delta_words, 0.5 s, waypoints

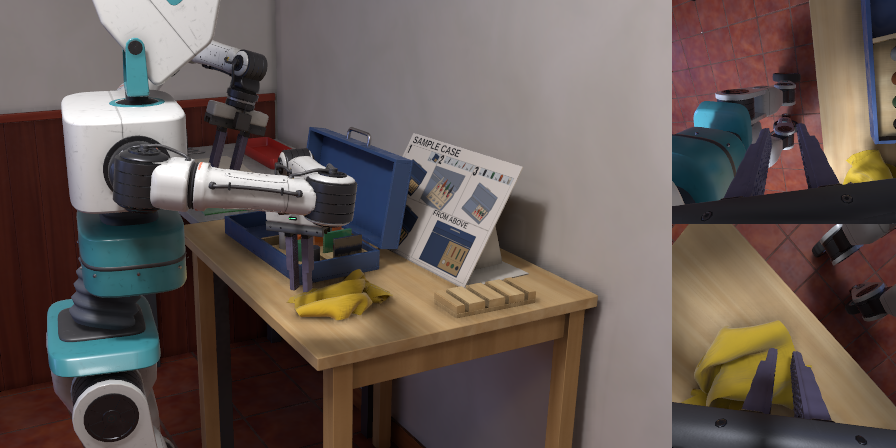R -72 684 1714, 3 100 0, -91 3 42, 19. L -253 503 1879, -26 96 -14, 85 30 43, 34. Base. Camera 744, 0 31 95, 100 0 0

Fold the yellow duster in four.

R right 8 near 24 cw 4 tipleft 1 open 47 L right 0 tipaway 0 B500500500
